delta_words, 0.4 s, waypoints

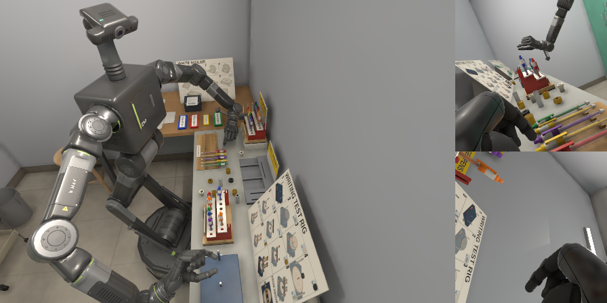R -71 693 287, 99 -16 -4, -3 -42 91, 9, tips 15 30 124, 16 64 125, 6 44 74, -10 41 66, -21 39 60. L -53 867 1029, -30 80 -52, -7 52 85, 9, tips 15 -30 124, 15 -64 125, 7 -43 74, -10 -40 66, -21 -39 59. Base. Camera 928, -3 67 74, 100 4 0

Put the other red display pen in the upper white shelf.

R right 0 open 1t500500500i499500500m500500500r500500500l500500500 L left 8 down 37 near 17 tipleft 1 open 1t500500500i499500500m500500500r500500500l499500500 B500500500
